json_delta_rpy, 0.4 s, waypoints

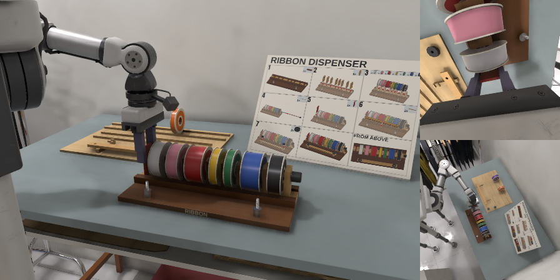R 553 1 74, 0 0 -100, -99 -13 0, 36. Base. Camera -62 -500 383, 83 45 -33, 47 -88 -2

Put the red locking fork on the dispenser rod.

{"arm": {"grip": 0.48}}
